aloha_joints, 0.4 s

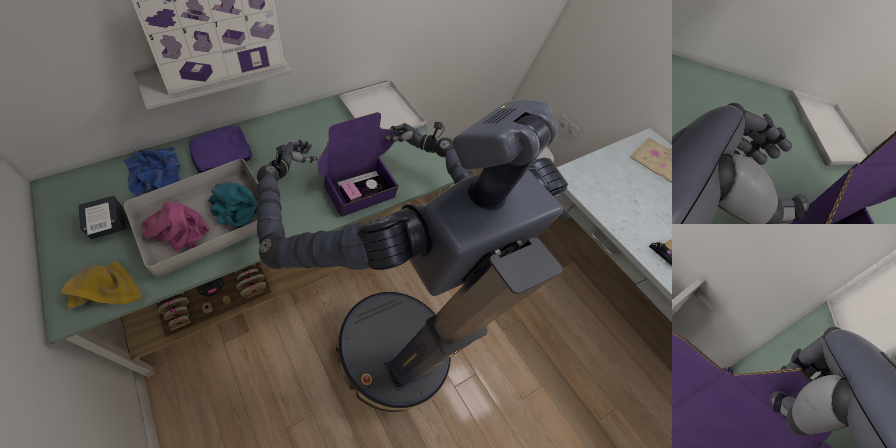R joints 10 13 -1 91 73 -42 24, 607 -139 986, 26 94 -21, 96 -27 -4, 0, tips 16 44 122, 19 56 124, 4 56 124, -12 57 122, -28 57 109. L joints 38 42 -45 72 124 -38 1, 633 170 993, -5 -94 -35, -100 3 4, 47, tips 15 -16 124, 21 -78 126, 4 -78 126, -13 -79 122, -28 -81 109. Torso joints 792. Base. Camera -228 527 2001, 46 -27 -85, -41 -91 6
[0.666, 0.727, -0.780, 1.248, 2.168, -0.655, 0.022, 0.49, 0.015, -0.016, 0.124, 0.021, -0.078, 0.126, 0.004, -0.078, 0.126, -0.013, -0.079, 0.122, -0.028, -0.081, 0.109, 0.177, 0.223, -0.017, 1.583, 1.266, -0.725, 0.426, 0.00, 0.016, 0.044, 0.122, 0.019, 0.056, 0.124, 0.004, 0.056, 0.124, -0.012, 0.057, 0.122, -0.028, 0.057, 0.109, 0.792, 0.000, 0.000, 0.000]

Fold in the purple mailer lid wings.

[0.680, 0.711, -0.791, 1.240, 2.154, -0.645, 0.036, 0.58, 0.015, -0.011, 0.124, 0.021, -0.082, 0.126, 0.004, -0.082, 0.125, -0.013, -0.083, 0.122, -0.028, -0.085, 0.109, 0.177, 0.223, -0.017, 1.584, 1.262, -0.725, 0.432, 0.00, 0.018, 0.065, 0.111, 0.020, 0.040, 0.117, 0.004, 0.051, 0.122, -0.012, 0.056, 0.121, -0.027, 0.056, 0.109, 0.792, 0.000, 0.000, 0.000]
